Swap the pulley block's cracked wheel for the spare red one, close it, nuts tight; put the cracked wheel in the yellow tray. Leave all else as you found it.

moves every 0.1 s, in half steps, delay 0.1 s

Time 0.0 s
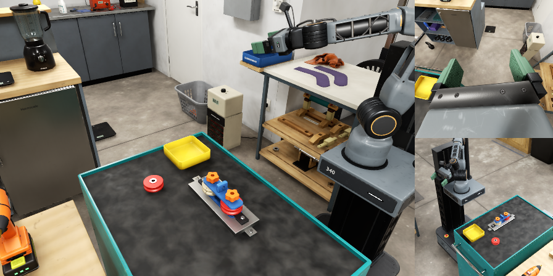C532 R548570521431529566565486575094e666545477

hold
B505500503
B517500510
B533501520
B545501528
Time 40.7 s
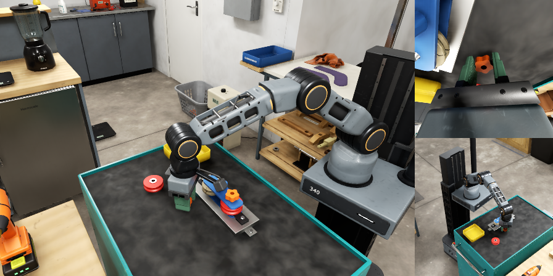C532 R487646399500600500471500404032e563576431

hold
R500502500500500500500
hold
R500502500500500500512
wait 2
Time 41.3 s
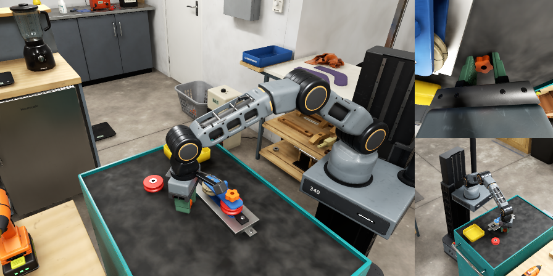C532 R487647399500600500470500404032e563576431

hold
hold
R500500500
R500498500
R500486500
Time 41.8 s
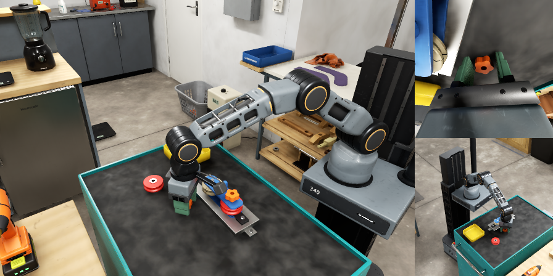C532 R487647399500600500471500404044e563576431

R500472500500504500496
R504456500498520500500
R510446499498538500500
R518446497500560500500
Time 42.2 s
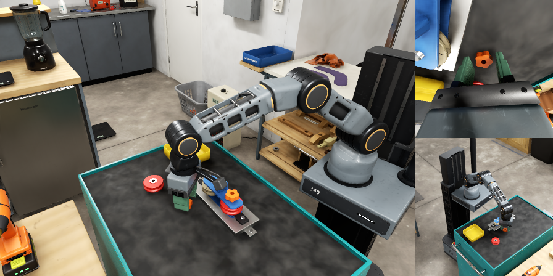C532 R487642399500600500465500406044e564575432

R526454496500576500500
R531460494500582500500
R535464495500584500500
R539468493500584500500
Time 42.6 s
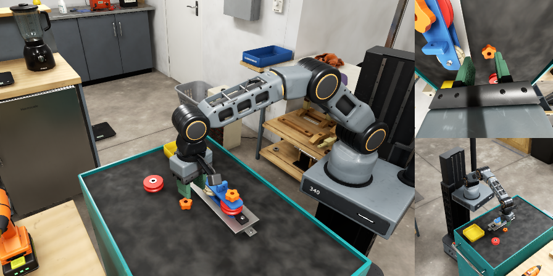C532 R492631399500600500423500436040e569568433

R541472493500584500500
R543474493498584498500
R545478491498586498500
R547482492500586500500
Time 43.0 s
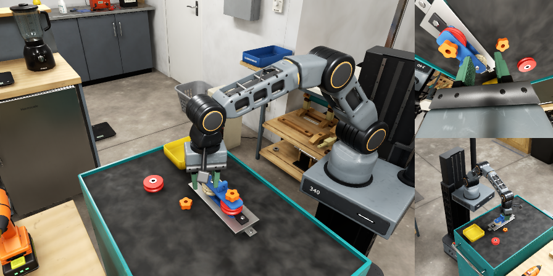C532 R501625397500600500400500493040e577561434

R547486492500584500500
R547492492500578500500
R545498493500570498500
R537508495500550498500
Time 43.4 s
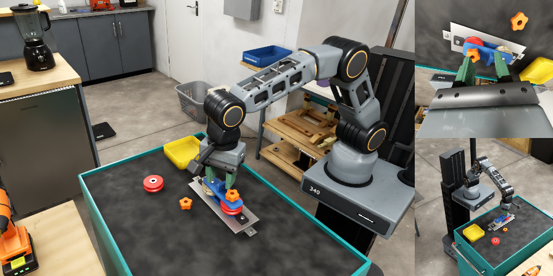C532 R511622395499600500415499552040e584556435

R526520496500530500500
R514528497500514500500
R504530498
R500532500
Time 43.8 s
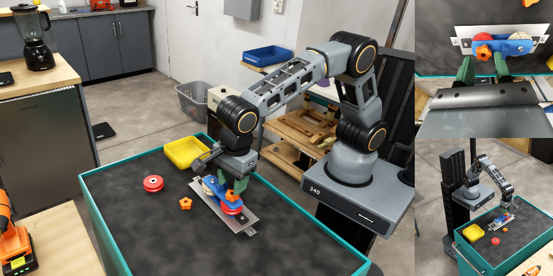C532 R517625394500600500431500573040e588554436

R500532500
R500528500
R500524500500500500460
R500516500
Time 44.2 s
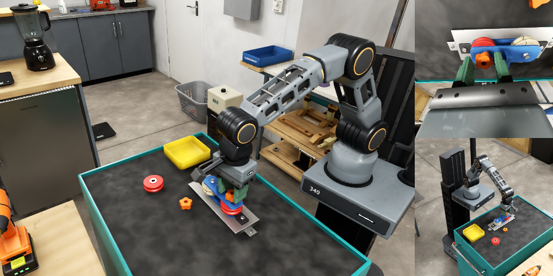C532 R517632394500600500431500573040e586555435

hold
hold
hold
hold
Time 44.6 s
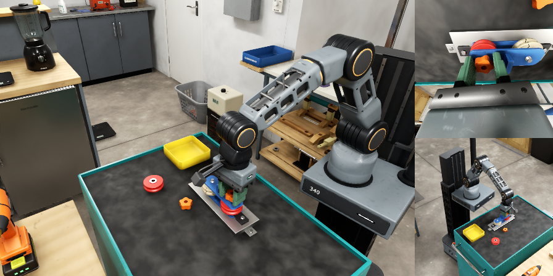C532 R517634394500600500431500573033e586555435

hold
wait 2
R500500500500476500500
R500500500500450500500
R500500500500420500500
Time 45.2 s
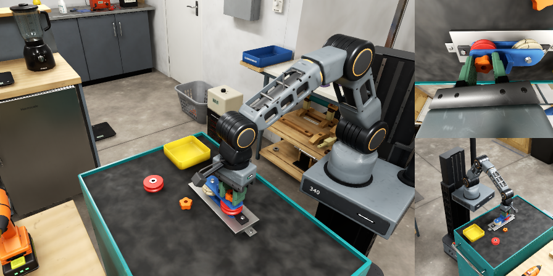C532 R517634394500600500427500568032e586555435

R500500500500398500500
R500500500500388500500
R500500500500388500500
R498500500500388500500
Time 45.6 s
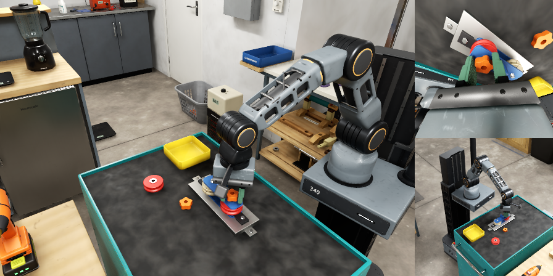C532 R517634394500600500400500506032e586555435

R498500500500388500500
R498500500500388502500
R498500500500388502500
R498500500502388502500
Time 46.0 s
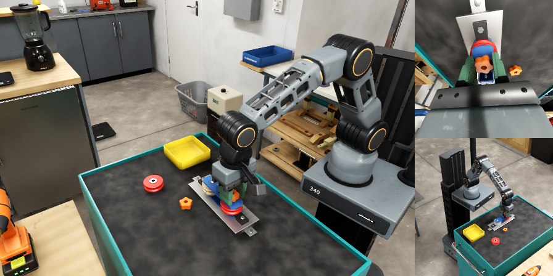C532 R517634394500600500428500431032e586555435

R498500500502388502500
R498500500500386502500
R498500500500386500500
R498500500500388502500
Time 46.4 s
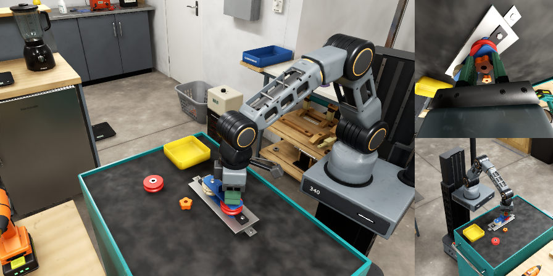C532 R517634394500600500503500400032e586555435

R498500500500388502500
R498500500502388502500
R498500500502388502500
R498500500502388502500
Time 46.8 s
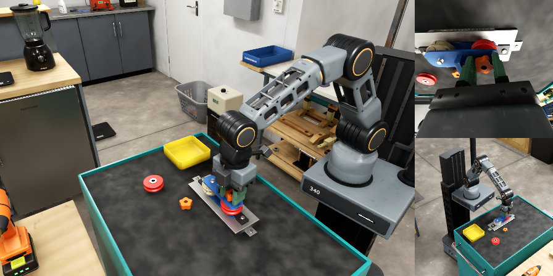C532 R517634394500600500576499435032e586555435

R498500498500388502500
R498500498500388502500
R498500498502386502500
R498500500500386502500
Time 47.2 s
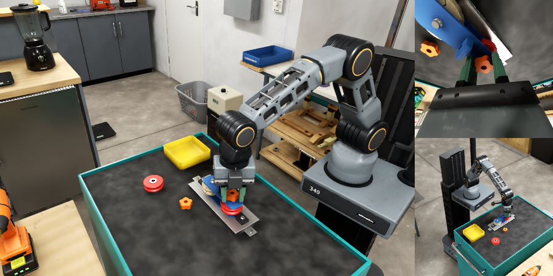C532 R517634394501600500599499512032e586555435

R498500500500388502500
R498500500500388502500
R500500498500388502500
R500500498500388502500
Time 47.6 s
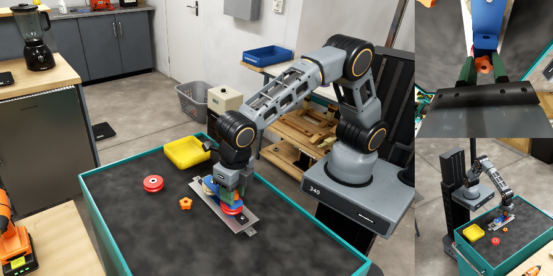C532 R517634394501600500558499582032e586555435

R500500500500392502510
R500500500500410502508
R500500500500434500500
R500500500500464500500
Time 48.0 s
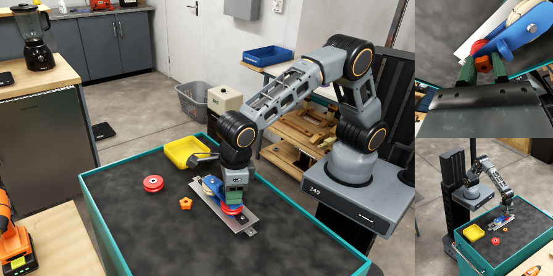C532 R517634394500600501485499599032e586555435

hold
hold
hold
hold
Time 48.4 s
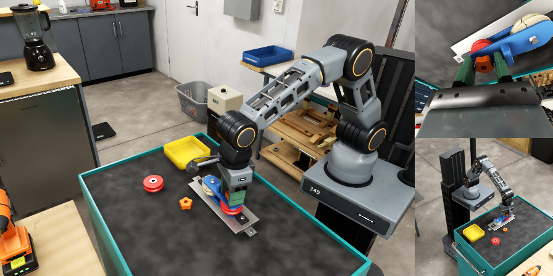C532 R517634394500600501470499595040e586555435

R500500500498524500500
R500500500498550500500
R500500500500578500500
R500500500500600500500
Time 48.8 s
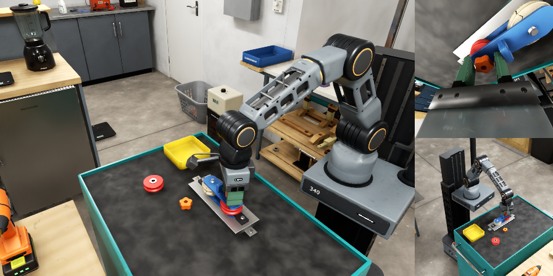C532 R517634394500600500494500600040e586555435

R500500500500610500500
R500500500500612500500
R500500500500612500500
R500500500498612500500
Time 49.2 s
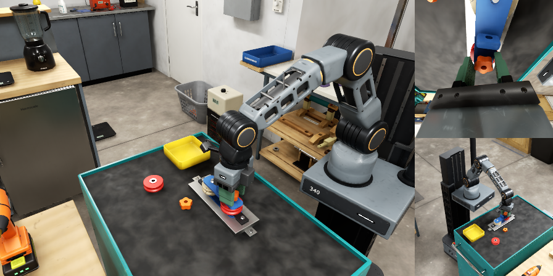C532 R517634394500600500568500573040e586555435

R500500500498612500500
R500500500500612500500
R500500500500612498500
R500500500500612500500
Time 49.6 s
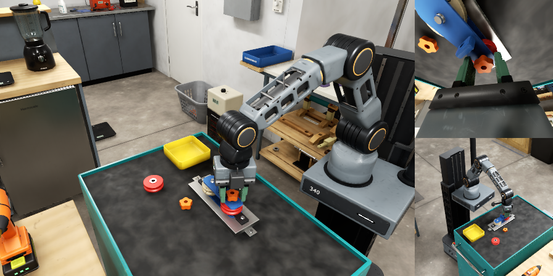C532 R517634394500600500600500499040e586555435

R498500500500614500500
R500500500498612500500
R500500500498612500500
R500498500500612500500
